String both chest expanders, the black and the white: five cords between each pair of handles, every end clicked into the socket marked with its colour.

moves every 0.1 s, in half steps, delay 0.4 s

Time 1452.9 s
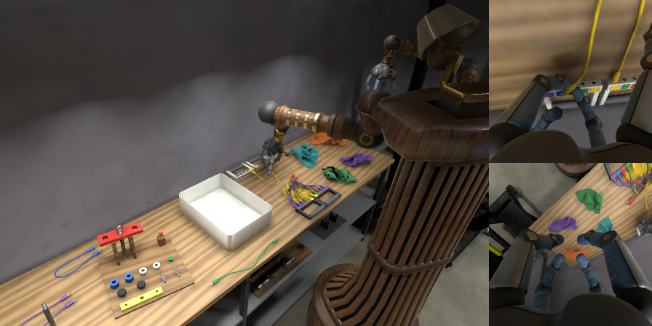C532 R694655695499600500422500562044t500468678i531500679m500531678r468500679e795607679 L550775695478597506499506400163t500648655i513500676m500466632r484500677e537650607

L492496475501466490500
L492496473501464490500e491510477
L492496473502464488500e488510473
L492496475502464488500e487510470
L492500475501466490500
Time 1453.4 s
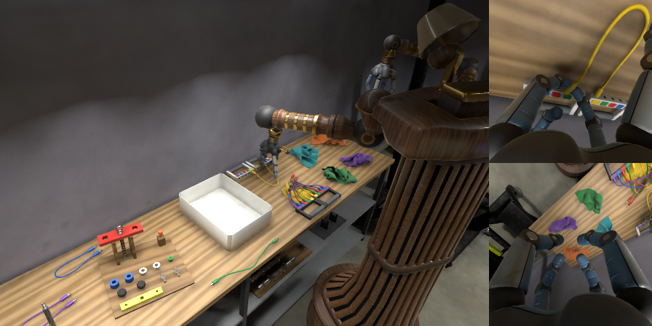C532 R694655695499600500422500562044t500468678i531500679m500531678r468500679e795607680 L548775688488599501534505406163t500648655i513500676m500466632r484500677e533653600

L493510481501472492500
L496522484501480494500
L499524490
L501522496500498500500
L502512498
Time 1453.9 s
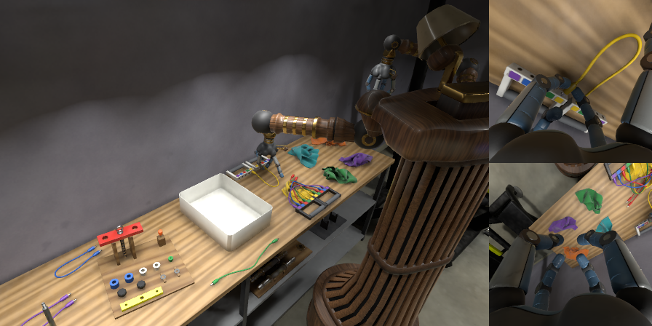C532 R694654695499600500422500562044t500468678i531500679m500531678r468500679e795607679 L546775681498600500564501423163t500648655i513500676m500466632r484500677e529655591

hold
hold
hold
L502498500
hold
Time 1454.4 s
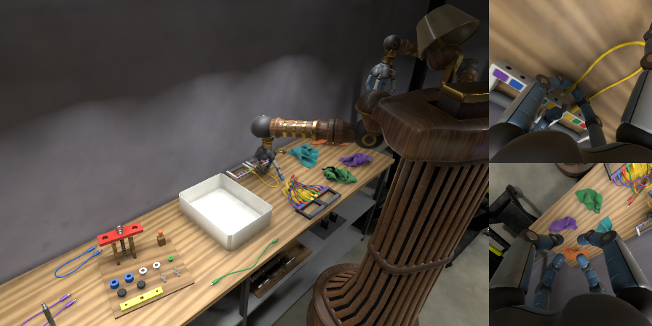C532 R694655695499600500422500562044t500468678i531500679m500531678r468500679e795607679 L545781680500600500569500428163t500648655i513500676m500466632r484500677e529660589

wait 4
L504496499
hold
hold
hold
L498498502498500500500
L493500507496500503500
L492502511497502505500
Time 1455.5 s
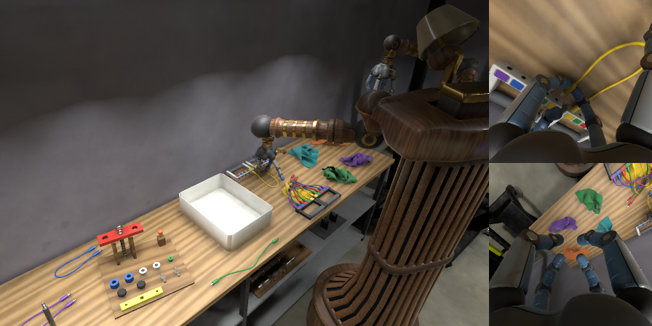C532 R694654695499600500422500562044t500468678i531500679m500531678r468500679e795607679 L545781680500600500569500428163t500648655i513500676m500466632r484500677e529660589

L492502511
L493500507498502502500
L495498505
hold
hold
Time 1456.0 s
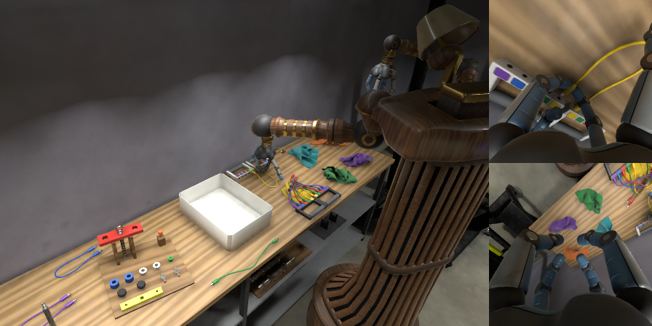C532 R694655695499600500422500562044t500468678i531500679m500531678r468500679e795607679 L543781682498600498569500427163t500648655i513500676m500466632r484500677e531660592

hold
hold
hold
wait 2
L500498498
L497500496e505502507
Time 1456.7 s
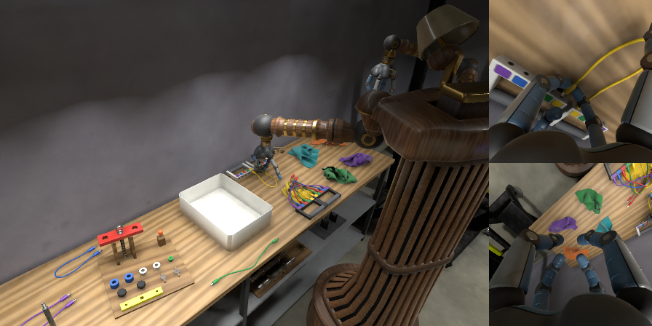C532 R694654695499600500422500562044t500468678i531500679m500531678r468500679e795607679 L542781683498600497568500427163t500648655i513500676m500466632r484500677e531661594

Le505500507
hold
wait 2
L500494500
hold
L500496500
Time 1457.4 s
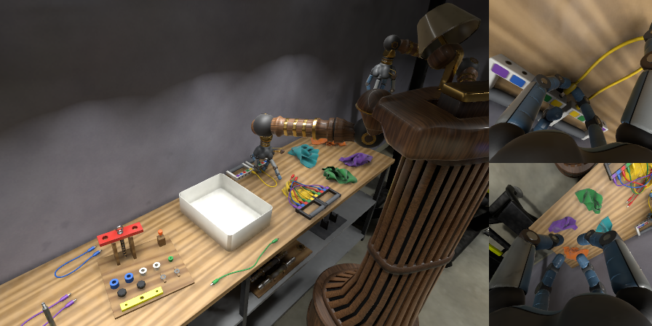C532 R694655695499600500422500562044t500468678i531500679m500531678r468500679e795607680 L541782683498600497568500427163t500648655i513500676m500466632r484500677e531660594

L498498502
L498498502
L500498502
L500496502
L498496500
hold
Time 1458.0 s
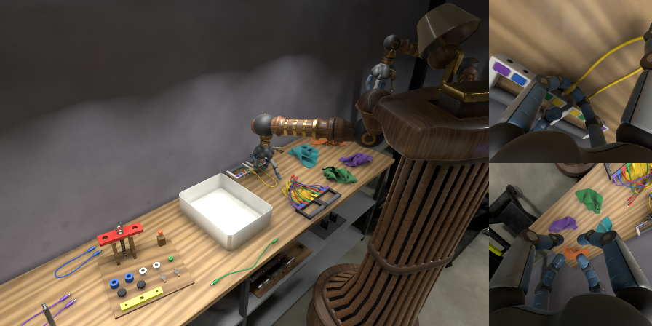C532 R694654695499600500422500562044t500468678i531500679m500531678r468500679e795607680 L541781683498600497568500427163t500648655i513500676m500466632r484500677e532660594

hold
L502498500
hold
hold
hold
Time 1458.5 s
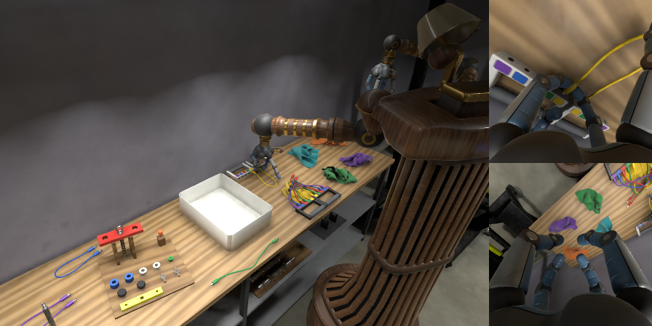C532 R694654695499600500422500562044t500468678i531500679m500531678r468500679e795607680 L540781684498600497568499427163t500648655i513502676m500466632r484501677e532660594

hold
L498498500
L496498503
hold
L499498504
hold
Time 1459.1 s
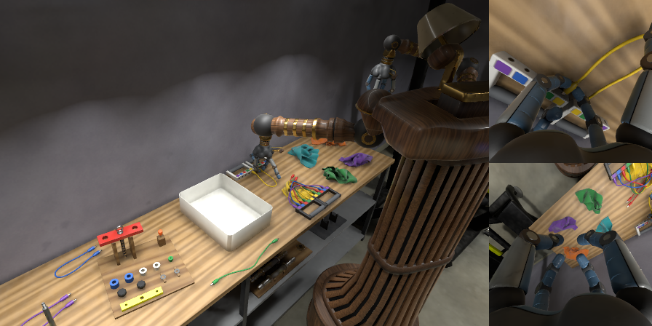C532 R694654695499600500422500562044t500468678i531500679m500531678r468500679e795607680 L540781684498600497568500427163t500648655i513502676m500466632r484501677e532661594

hold
L498496500
hold
hold
hold
